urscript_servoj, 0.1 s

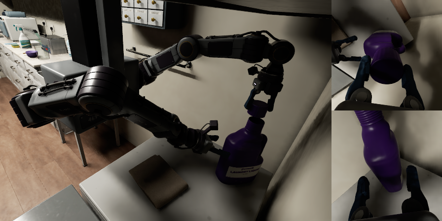R joints 119 -10 43 92 0 31 -36, 466 152 183, 63 68 -37, 73 -68 0, 72. L joints 130 2 -2 40 9 -91 110, 529 256 328, 0 0 -100, 85 53 0, 59. Torso joints 506. Base. Camera 562 -352 588, -48 71 -51, 80 59 7
servoj([2.0715, -0.1772, 0.7585, 1.6067, -0.0020, 0.5472, -0.6249]) # right
rq_move(0) # right
servoj([2.2732, 0.0333, -0.0306, 0.6897, 0.1596, -1.5798, 1.9250]) # left
rq_move(47) # left
set_torso([0.506])
set_base([0.000, 0.000, 0.0000])

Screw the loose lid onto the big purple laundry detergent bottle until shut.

servoj([2.0670, -0.1831, 0.7609, 1.6016, 0.0009, 0.5494, -0.6225]) # right
servoj([2.2602, 0.0297, -0.0284, 0.6703, 0.1595, -1.5866, 1.9294]) # left
rq_move(78) # left
